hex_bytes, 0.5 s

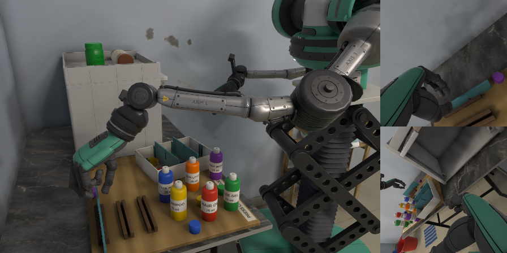R 140 312 1054, 12 20 -97, -93 37 -4, 96, tips 15 -12 123, 21 106 124, 4 106 125, -13 107 122, -28 104 102. L -190 344 511, 0 100 1, 93 0 36, 16, tips 15 -32 124, 23 -62 126, 7 -62 125, -10 -40 66, -21 -40 59. Base. Camera 1146, 0 37 93, 100 -1 0

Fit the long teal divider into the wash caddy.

8008008008008008000008008008008008008008008008008008008008008008007F980395F800800800D67800800800800800800800800800800800800800800800800800800
